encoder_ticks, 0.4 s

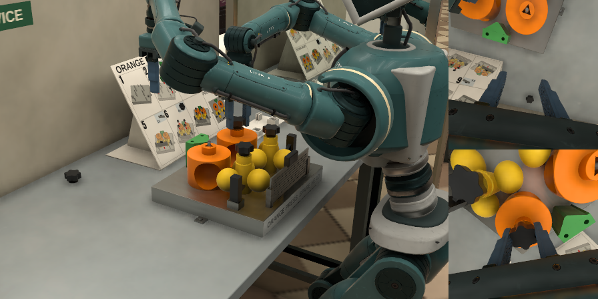R joints 109 6 -96 96 -71 84 -60, 369 61 149, 0 1 -100, 52 86 1, 35. L joints 117 40 -93 85 -70 105 -130, 482 216 270, 0 0 -100, -4 100 0, 54. Torso joints 364. Base. Camera -269 1196 644, 47 -79 -40, -86 -52 1
3293,2113,957,3143,1240,3001,1362,35,3379,2504,986,3018,1247,3247,567,54,364,0,0,2048

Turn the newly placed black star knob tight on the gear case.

3348,2109,897,3141,1297,2951,1902,0,3379,2502,986,3017,1247,3247,567,54,364,0,0,2048
